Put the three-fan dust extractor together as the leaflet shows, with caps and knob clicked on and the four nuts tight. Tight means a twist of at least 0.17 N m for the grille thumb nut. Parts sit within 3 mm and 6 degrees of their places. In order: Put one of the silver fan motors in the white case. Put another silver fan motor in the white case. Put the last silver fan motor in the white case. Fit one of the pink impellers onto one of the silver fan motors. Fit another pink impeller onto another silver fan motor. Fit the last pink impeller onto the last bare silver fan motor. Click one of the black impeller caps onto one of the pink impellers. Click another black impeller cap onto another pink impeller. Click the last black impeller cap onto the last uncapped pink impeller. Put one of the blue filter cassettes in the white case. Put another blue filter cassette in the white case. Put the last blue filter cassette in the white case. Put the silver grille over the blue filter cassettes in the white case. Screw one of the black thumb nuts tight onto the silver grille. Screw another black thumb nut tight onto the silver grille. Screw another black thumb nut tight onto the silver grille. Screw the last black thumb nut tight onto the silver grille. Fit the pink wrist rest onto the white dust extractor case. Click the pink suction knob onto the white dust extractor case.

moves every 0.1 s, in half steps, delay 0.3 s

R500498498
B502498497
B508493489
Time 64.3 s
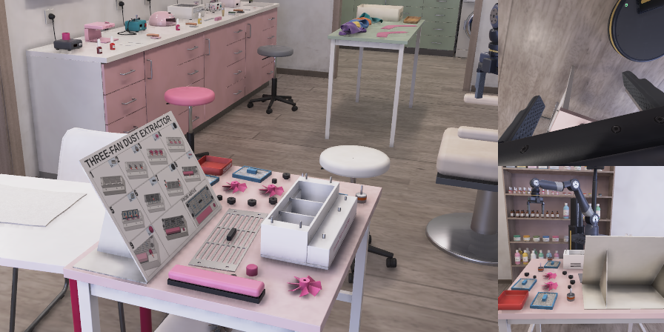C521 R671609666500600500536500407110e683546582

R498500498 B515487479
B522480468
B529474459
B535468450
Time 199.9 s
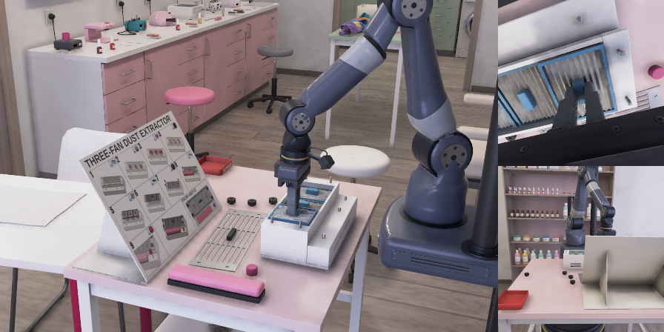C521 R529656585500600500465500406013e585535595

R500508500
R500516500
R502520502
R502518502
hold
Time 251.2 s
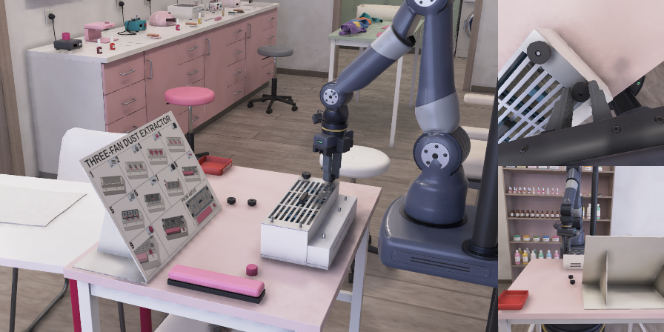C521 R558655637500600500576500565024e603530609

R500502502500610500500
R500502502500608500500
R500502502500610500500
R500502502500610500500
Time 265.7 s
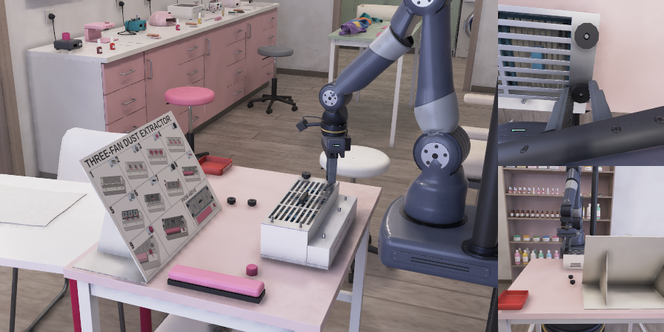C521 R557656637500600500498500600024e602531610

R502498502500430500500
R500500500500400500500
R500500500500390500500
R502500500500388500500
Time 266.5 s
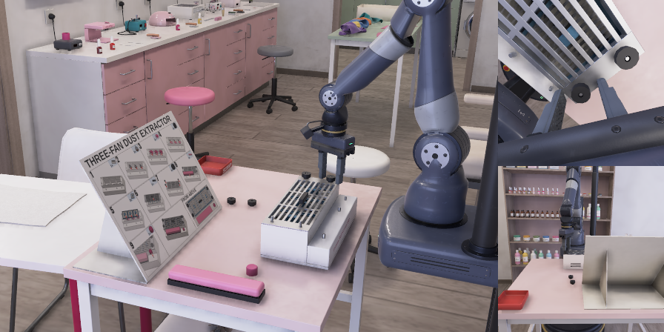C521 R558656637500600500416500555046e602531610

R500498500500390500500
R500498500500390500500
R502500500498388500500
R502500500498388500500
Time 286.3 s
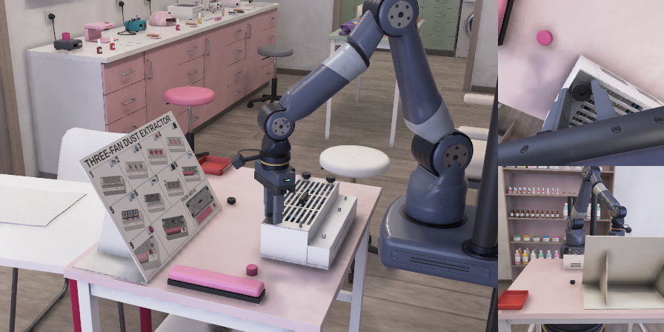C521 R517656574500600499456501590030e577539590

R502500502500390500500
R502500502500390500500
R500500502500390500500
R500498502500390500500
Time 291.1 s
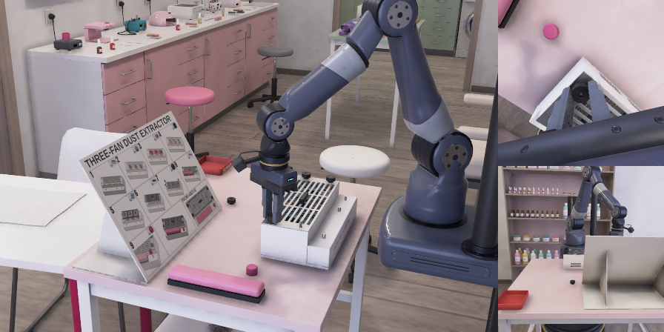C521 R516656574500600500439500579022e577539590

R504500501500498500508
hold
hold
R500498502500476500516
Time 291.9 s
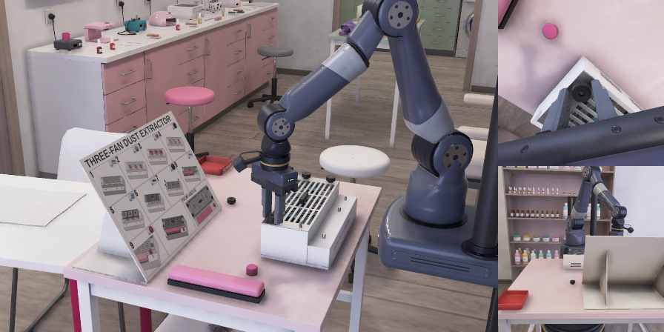C521 R516656574500600500430500572040e577539590

R502498502500390498500
R500498500500390498500
R500500500498392500500
R502500502498390500500
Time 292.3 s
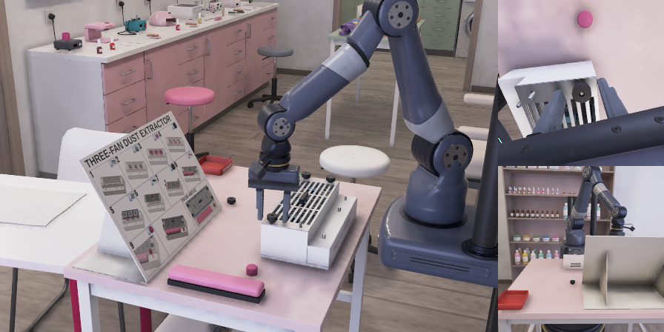C521 R516656574500600500400500508046e577539590

R502498502500390500500
R502498502500390500500
R500498502500392500500
R500498502500392500500
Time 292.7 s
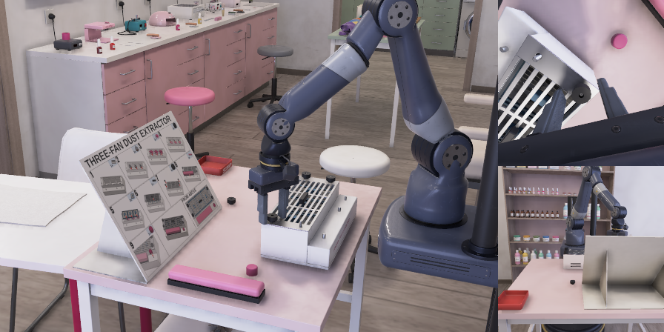C521 R516656574500600500435500424046e577539590

R502500502500390500500
R502500502500390500500
R502498502500390500500
R502498502500390500500
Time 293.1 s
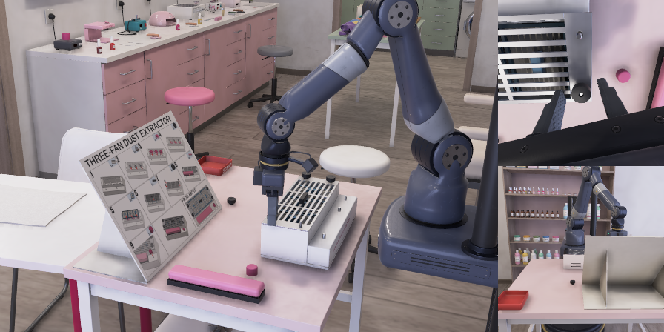C521 R516656574500600500511500401046e577539590

R502498502500390500500
R500500500500390500500
R500500500500390500500
R502498502500390500500
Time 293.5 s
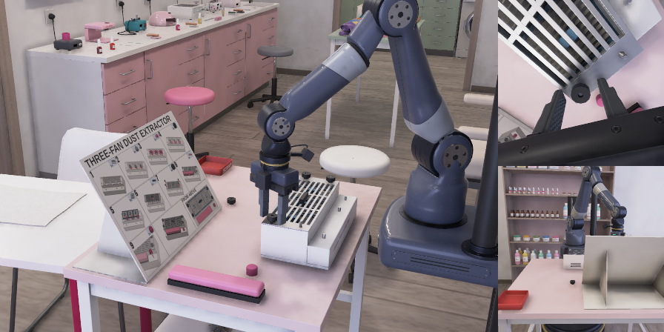C521 R516656574500600500582500442046e577539590

R502498502500390500500
R502498502500402500467
R500500502500424500500
R500500502500478500500
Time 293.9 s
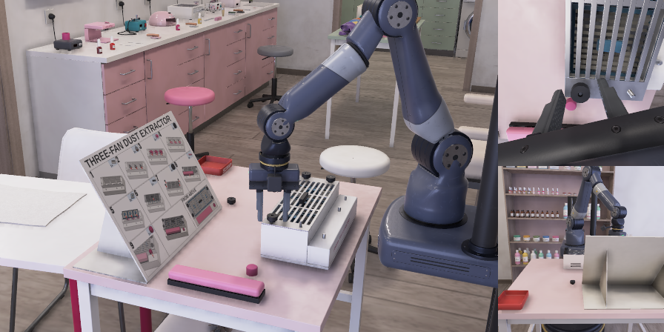C521 R516656574500600500598500521046e577539590

R502498502500550500500
R502498500500596502500
R502498502500610500500
R502498502500612500500
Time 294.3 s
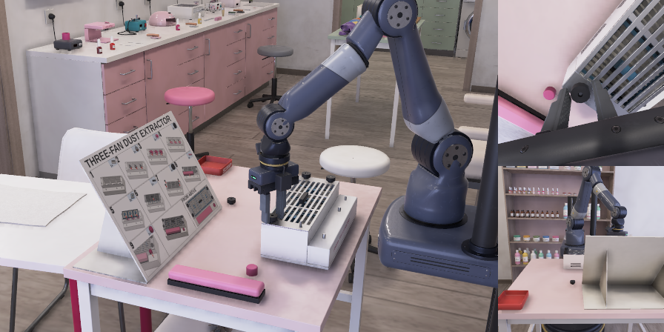C521 R516656574500600500582500557027e576539590

R502498502500612500500
R504498501500610500500
R504498501500610500500
R504498501500610500500
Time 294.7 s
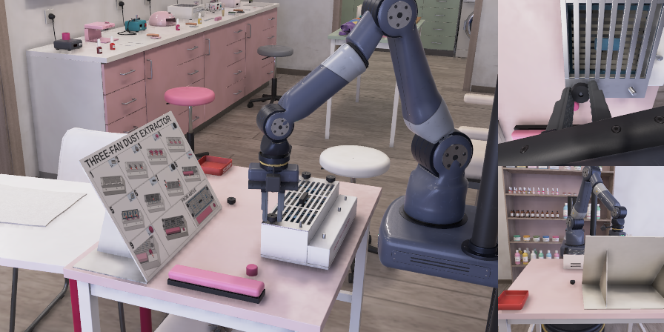C521 R516656574500600500599500484022e576539590

R504498501500610500500
R504498501500610500500
R504498501500612500500
R504498501500612500500
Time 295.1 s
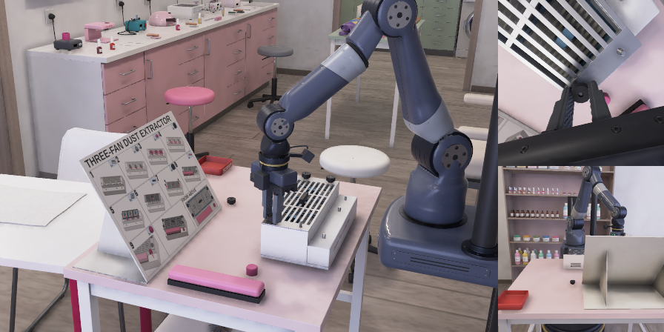C521 R516656574500600500546500411022e576539590

R504498501500612500500
R504498501500610500500
R504498501500610500500
R504498501500610500500
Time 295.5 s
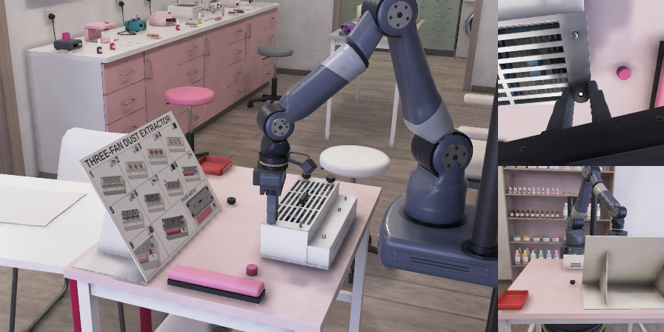C521 R516656574500600500464500407022e576539590

R504498501500612500500
R504498501500612500500
R504498501500612500500
R504498499500612502500
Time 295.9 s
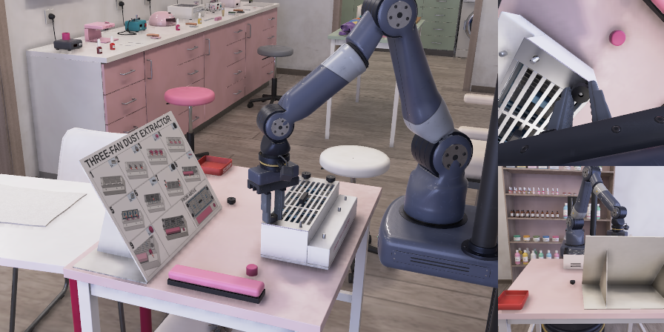C521 R516656574500600500407500464022e576539590

R504498501500612502500
R502498502500586500500
R502498502500540500500
hold
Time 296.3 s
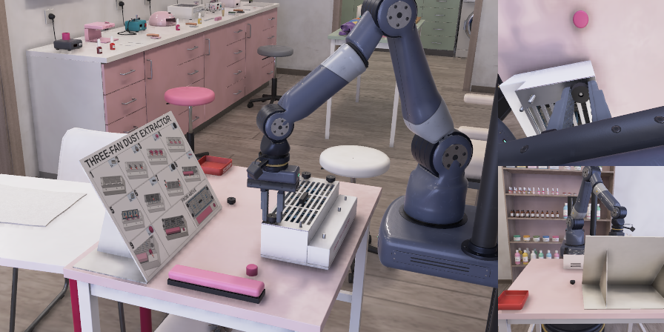C521 R516656574500600500406500535022e576539590

R502498502500502500500
hold
hold
R502498502500500500515
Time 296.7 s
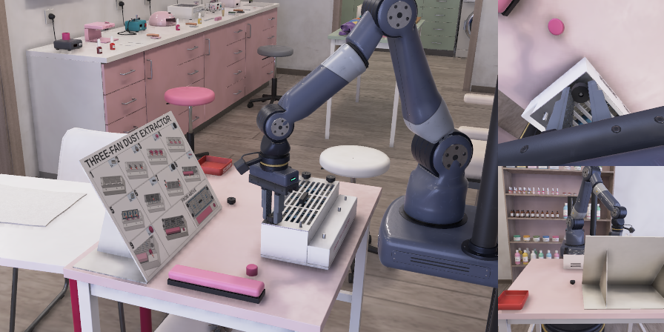C521 R516656574500600500427500569022e576539590

R502498502500500500508
hold
R502500500
R502500500500474500516
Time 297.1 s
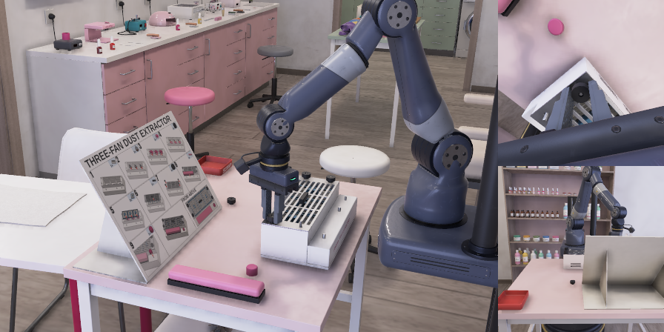C521 R516656574500600500428500569030e576539590

R502498502500430500500
R502498502500400500500
R502498502500392500500
R500500502500390500500
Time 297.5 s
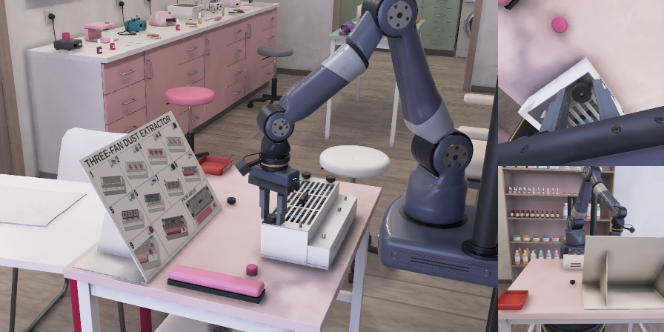C521 R516656574500600500413500549043e576539590

R500500502500390500500
R502498502500392500500
R502498502500390500500
R502498502500388500500
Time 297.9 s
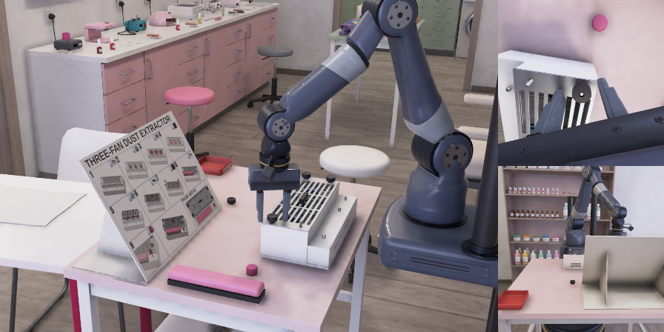C521 R516656574500600500405500470046e576539590

R502500502500390498500
R500500500500390498500
R500498500500390500500
R502498502500390500500
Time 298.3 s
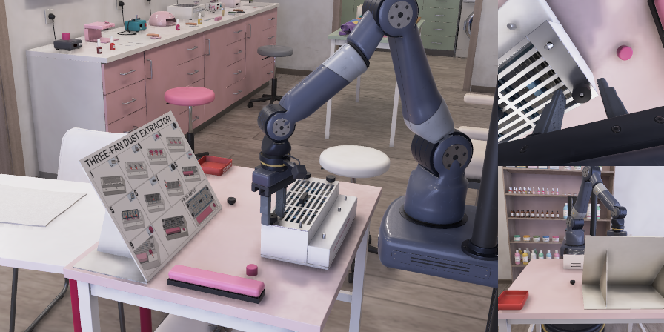C521 R516656574500600500449500414046e577539590

R502498502500390500500
R502500502500392500500
R502500502500390500500
R502498502500390498500
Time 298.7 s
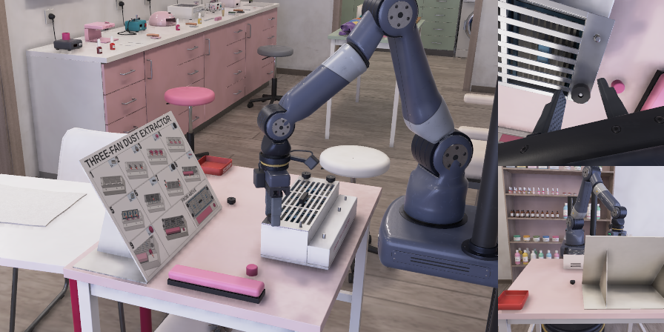C521 R516656574500600500539500408046e577539590

R500498502500390498500
R500498502500390500500
R500498500500390500500
R502498500500390500500
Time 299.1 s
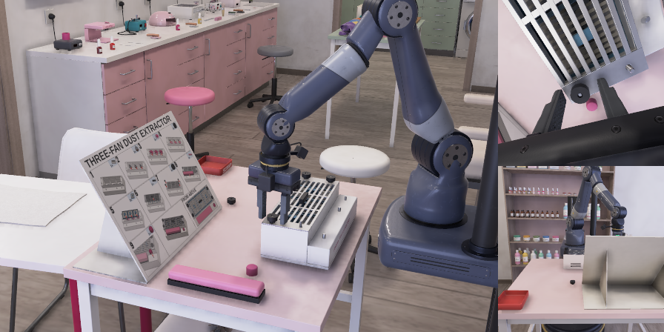C521 R516656574501600500594499467046e576539590

R502500502500390500500
R502500502500402500467
R502500502500424500500
R500498502498478500500
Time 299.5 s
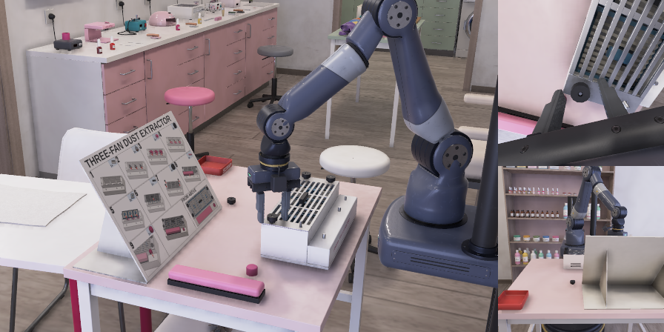C521 R516656574500600500593500538046e576539589

R500498502498550500500
R502498502500594500500
R502500502500608500500
R502500502500612500500
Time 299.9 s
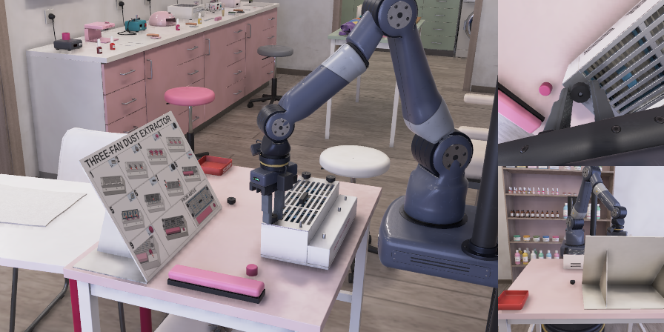C521 R516656574500600500575500566023e576539590

R502500502500612500500
R502500502500610500500
R504500501500610500500
R504500501502610500500
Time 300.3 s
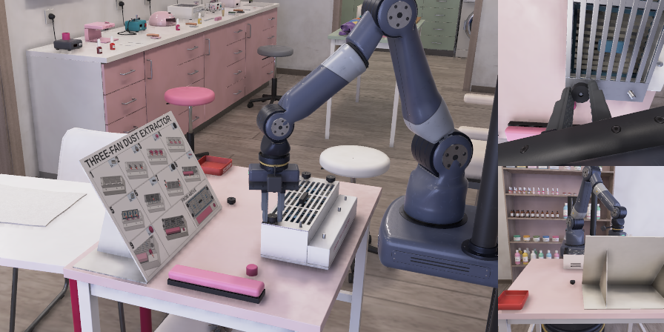C521 R516656574500600500600500492022e576539590

R504500501502610500500
R504500501500610500500
R504500501500612500500
R504500501500610500500
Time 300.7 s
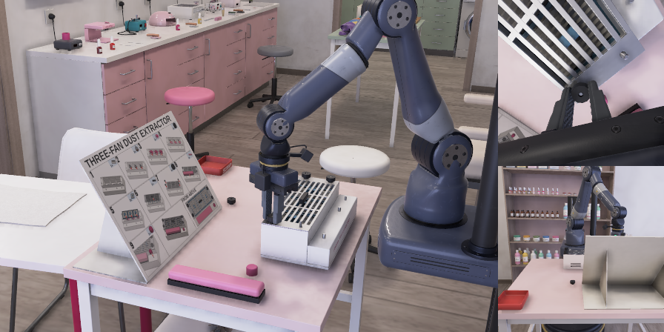C521 R516656574500600500553500415022e576539590

R504500501500610500500
R504500501500612500500
R504500501500610500500
R504500501500610500500
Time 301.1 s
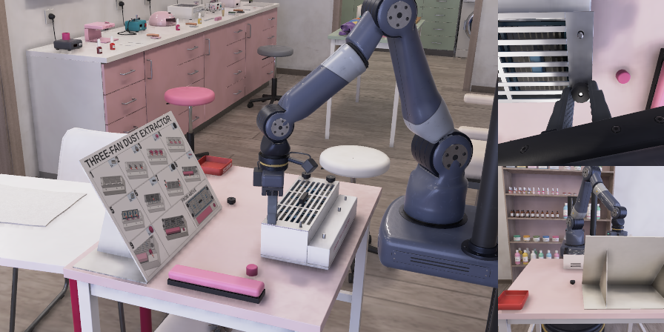C521 R516656574500600500472500404022e576539590

R504500501500610500500
R504500499500610502500
R504500499500610502500
R504500499500610500500
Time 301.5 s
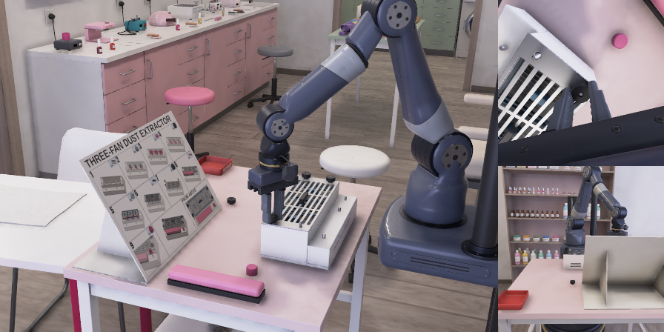C521 R516656574500600500415500447022e576540590

R504500499500610500500
R502500500500586502500
R502500500500542502500
hold
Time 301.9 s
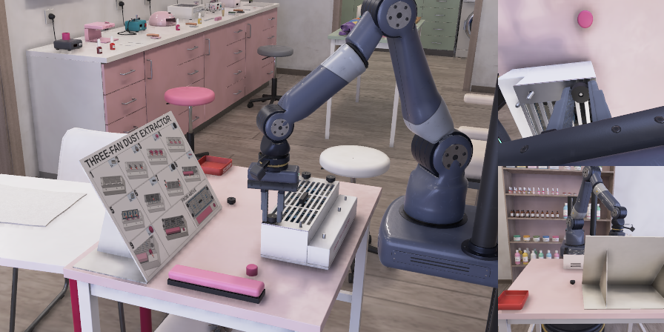C521 R516656574501600500407501537022e576540590

hold
R502500500500540500500
R502500500500572500500
R502500500500554500500
